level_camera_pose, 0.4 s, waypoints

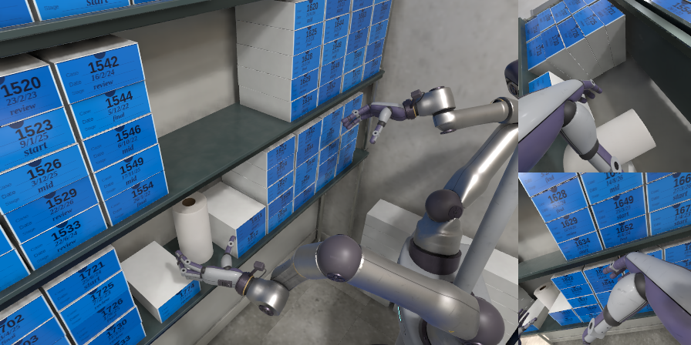R 317 555 1023, -72 58 -38, -51 -8 86, 106, tips 16 -12 136, 28 115 137, 5 116 138, -18 116 134. L -171 779 739, -40 -18 90, 91 1 40, 106, tips 17 32 124, 31 -134 125, 5 -135 125, -20 -135 121. Camera 938, -1 57 82, 100 2 0
R579639506428558462449492586106t500500500i500500500m500500500r500500500 L457695435460482590591501540106t500500500i500500500m500500500r500500500

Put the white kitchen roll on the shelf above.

L442694460460483590591501541106m500500501
